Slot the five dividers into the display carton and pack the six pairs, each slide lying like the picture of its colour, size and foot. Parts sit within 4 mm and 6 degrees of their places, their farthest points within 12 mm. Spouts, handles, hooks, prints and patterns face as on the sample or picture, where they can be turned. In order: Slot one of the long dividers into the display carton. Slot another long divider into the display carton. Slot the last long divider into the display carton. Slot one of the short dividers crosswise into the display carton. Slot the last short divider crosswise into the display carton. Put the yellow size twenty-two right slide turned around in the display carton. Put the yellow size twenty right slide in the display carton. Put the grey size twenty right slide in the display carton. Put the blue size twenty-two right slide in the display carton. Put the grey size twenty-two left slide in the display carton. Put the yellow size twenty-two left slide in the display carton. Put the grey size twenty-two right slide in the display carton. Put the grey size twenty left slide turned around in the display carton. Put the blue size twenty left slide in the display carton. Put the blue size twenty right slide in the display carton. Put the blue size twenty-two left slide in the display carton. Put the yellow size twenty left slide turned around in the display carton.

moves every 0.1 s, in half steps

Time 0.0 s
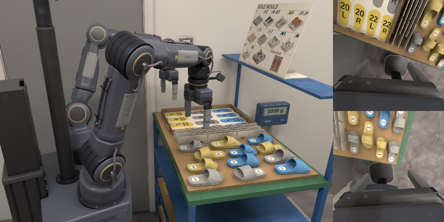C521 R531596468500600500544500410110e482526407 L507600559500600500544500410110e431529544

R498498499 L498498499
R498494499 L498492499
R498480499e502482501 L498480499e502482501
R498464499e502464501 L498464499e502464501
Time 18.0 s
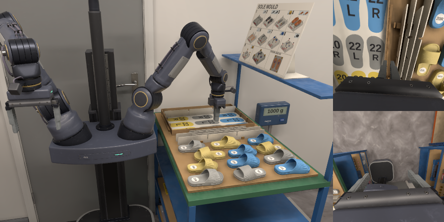C521 R407586432500600500402500482110e362516495 L570639569500600500519500402009e533527527

L515512420e487496468
L510516443e499504471
L505514470
L500512488
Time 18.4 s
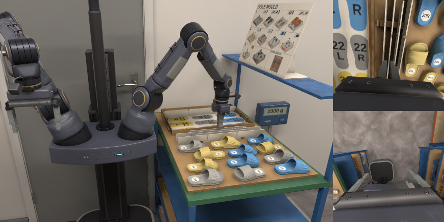C521 R407586432500600500402500482110e362516495 L572642558500600500519500402009e531527521

hold
hold
hold
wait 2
L499510502
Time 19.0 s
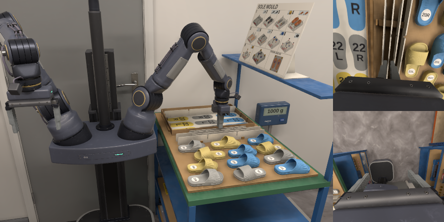C521 R407586432500600500402500482110e362517495 L572643558500600500519500402009e532528521

L499522502
L499530502
L499530502
L499528502
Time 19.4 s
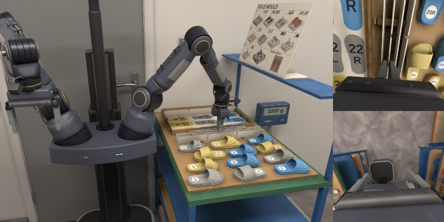C521 R407586432500600500402500482110e362517495 L572649558500600500519500402009e536531521

L499522502
L497512501
hold
hold
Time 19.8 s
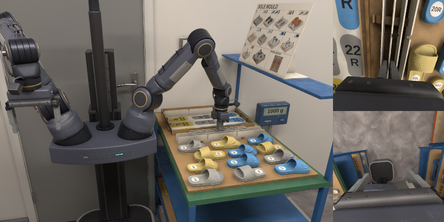C521 R407586432500600500402500482110e362516495 L572652558500600500519500402009e538533521

L499498502500500500491
hold
hold
hold
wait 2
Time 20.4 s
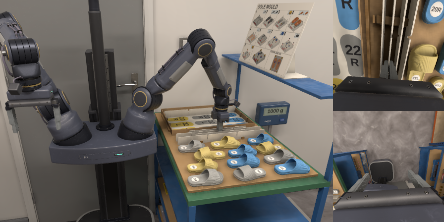C521 R407586432500600500402500482110e362517495 L572652558500600500519500402002e539533521

hold
hold
L499478502500500500504
L498456503
L496442514
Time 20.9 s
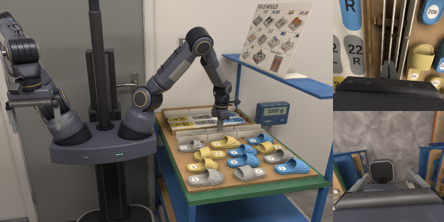C521 R407586432500600500402500482110e362516495 L572648559500600500519500402002e536531521

L492438531
L486450562
L480464591
L478478609501500498500
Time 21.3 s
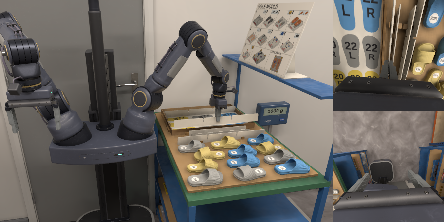C521 R407586432500600500402500482110e362517495 L570637571500600500519500402002e531527527

L477488611
L478494614502500497500
L478498614e547538542
L478504609499498497500e548544547
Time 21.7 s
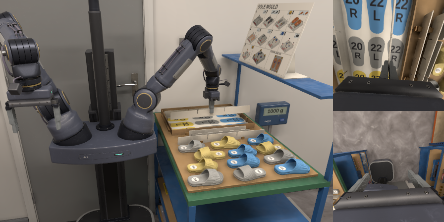C521 R407586432500600500402500482110e362516495 L565635594502600500519500402002e539532535

L479508605499498497500e544546554
L481512585501500498500
L485516561
L491516532
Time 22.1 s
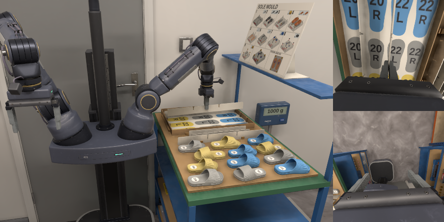C521 R407586432500600500402500482110e362516495 L562638612503600500519499402002e547541545

L496512514
L498506503
hold
hold
hold
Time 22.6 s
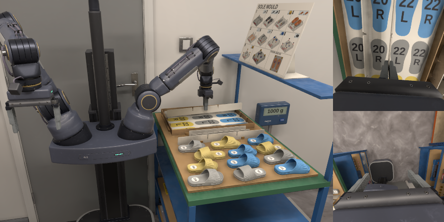C521 R407586432500600500402500482110e362516495 L561640614503600500519500402002e548543547

hold
L498510499501500498500
L497518498
L494518498
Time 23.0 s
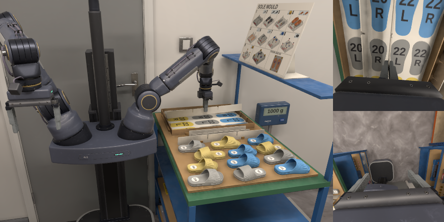C521 R407586432500600500402500482110e362516495 L561643614503600501519500402002e548543547

L493512500
L494514498498500503500
L497522501498500506500
L499532502
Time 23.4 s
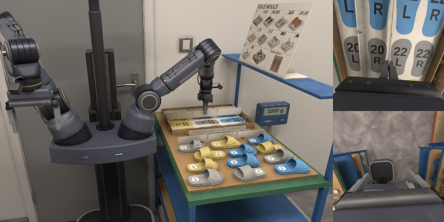C521 R407586432500600500402500482110e362516495 L561647614500600500519500402002e550546548

L500534500
L499520502500500500500
hold
L498500499
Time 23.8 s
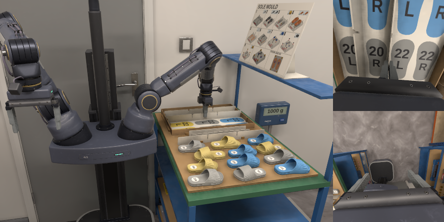C521 R407586432500600500402500482110e362516495 L561651614500600500519500402002e552549549

L498500499
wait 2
L498500499500500500510
L498500499500500500509
hold
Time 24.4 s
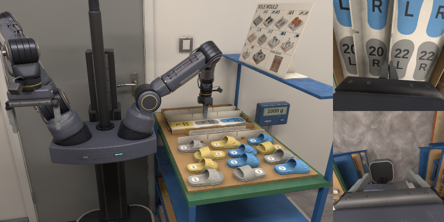C521 R407586432500600500402500482110e362516495 L561651614500600501519500402009e552549549

hold
hold
hold
hold
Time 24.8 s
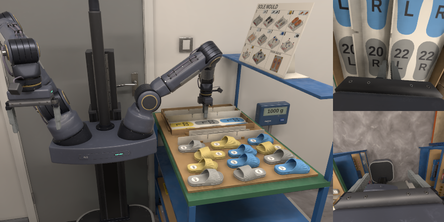C521 R407586432500600500402500482110e362516495 L561651614500600500519500402011e552549549

hold
L499476502
L497454501
L499438497
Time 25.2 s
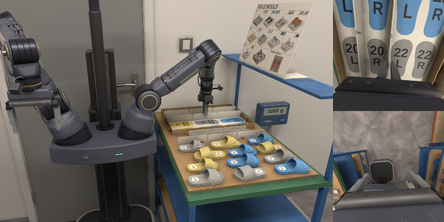C521 R407586432500600500402500482110e362516495 L561646614500600501519500402011e550546548

L501438487500500500503
L508450458e475462461
L513472423e470460446
L518490400e464458441
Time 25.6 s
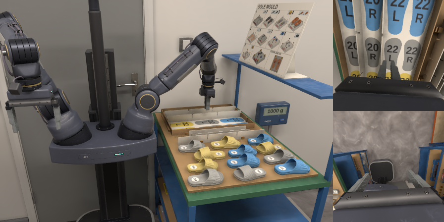C521 R407586432500600500402500482110e362516495 L563637605501600501519500402014e544538540

L519498391500500500496e460458444
L518502389
L520506387
L521506388
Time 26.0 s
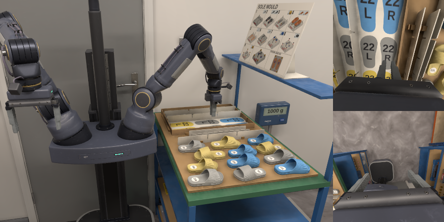C521 R407586432500600500402500482110e362516495 L567637581500600501519501402010e535529529

L522504391497500501500
L522506386
L521510392
L516514411e490502463
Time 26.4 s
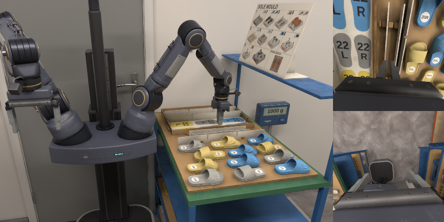C521 R407586432500600500402500482110e362516495 L572639557500600500519500402010e529525522

L511518438
L505518465
L501512487
L498506499
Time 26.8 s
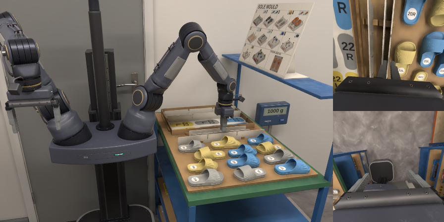C521 R407586432500600500402500482110e362516495 L574642548500600500519500402010e530527517

hold
hold
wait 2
L499508502
L499520502
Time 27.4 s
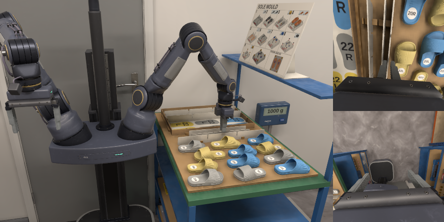C521 R407586432500600500402500482110e362516495 L574643548500600500519500402010e530528517

L498530503
L498532503
L499528502
L499522502
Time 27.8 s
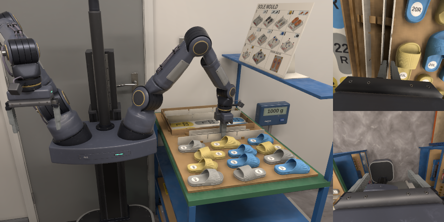C521 R407586432500600500402500482110e362516495 L574650549500600500519500402010e535532516

L499512502
hold
hold
L497498501500500500490
hold
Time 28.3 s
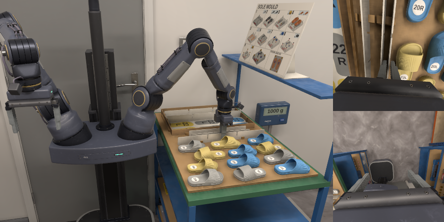C521 R407586432500600500402500482110e362516495 L574652549500600500519500402010e536533516

hold
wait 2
L499498502
hold
hold
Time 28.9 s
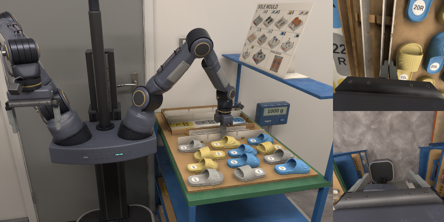C521 R407586432500600500402500482110e362516495 L574652549500600500519500402002e536533516

L499478502500500500504
L498454503
L495438518
L491434537
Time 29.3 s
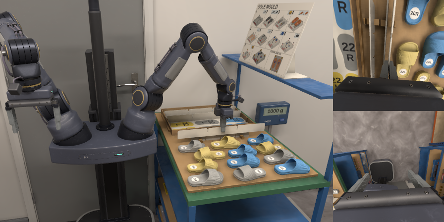C521 R407586432500600500402500482110e362516495 L574642551500600500519500402002e531528518

L485448569501500498500
L481466597
L477482611499500497500e517506532
L478490616
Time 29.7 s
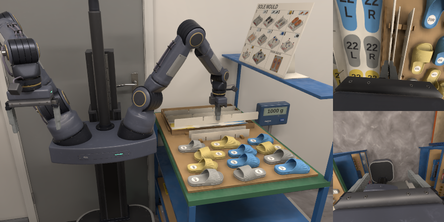C521 R407586432500600500402500482110e362516495 L570635571502600500519499402002e529525526

L477500615502500497500
L478506609502500497500
L482512588
L485518564
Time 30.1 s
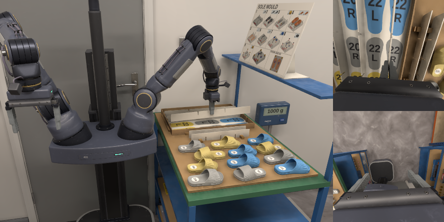C521 R407586432500600500402500482110e362516495 L566638592503600500519500402002e538531533

L490518534
L496514514
L498506503
hold
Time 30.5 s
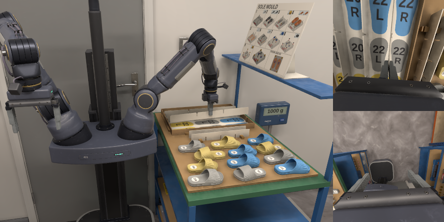C521 R407586432500600500402500482110e362516495 L565640595503600501519500402002e541534536

hold
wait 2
L497510501
L497520501
L493520500
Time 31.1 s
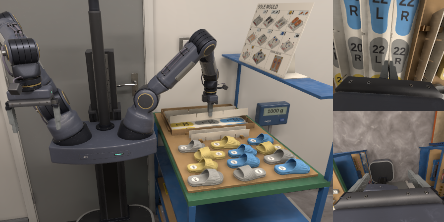C521 R407586432500600500402500482110e362516495 L565642594503600501519500402002e543536536

L493512500
L496514500499500502500
L497522501498500506500
L500532500
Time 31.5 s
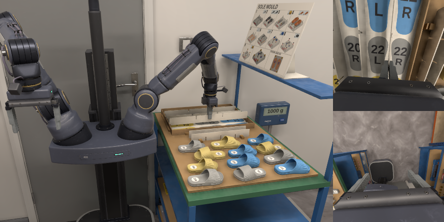C521 R407586432500600500402500482110e362516495 L564646594501600500519500402002e545538537

L500534500
L499522502500500500500
hold
hold
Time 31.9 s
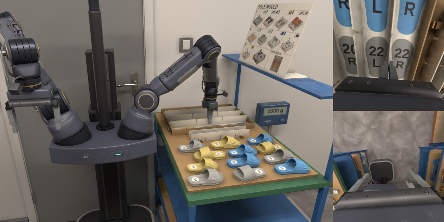C521 R407586432500600500402500482110e362516495 L565651594500600500519500402002e548541538

hold
L500500500500500500510
L500500500500500500509
hold
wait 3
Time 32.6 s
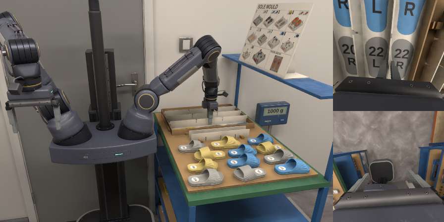C521 R407586432500600500402500482110e362516495 L565651594500600500519500402011e548541538

L497498501
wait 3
L497478501
L498456499500500500503
L496444491e472470480
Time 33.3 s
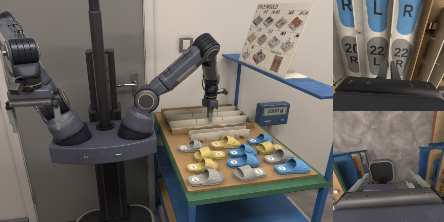C521 R407586432500600500402500482110e362516495 L565647594500600500519500402011e545539537

L496444476
L492464441
L490486411
L487500393
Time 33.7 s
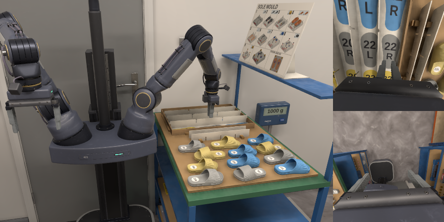C521 R407586432500600500402500482110e362516495 L564639582500600500519500402014e535529530

L486504394
L487510412
L492514434
L496514462
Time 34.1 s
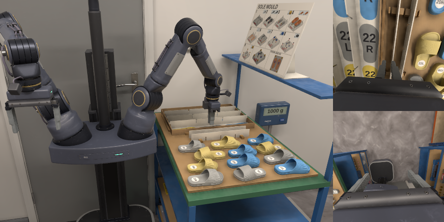C521 R407586432500600500402500482110e362516495 L561641563500600500519500402014e526523526

L498510485
L498506496
hold
hold
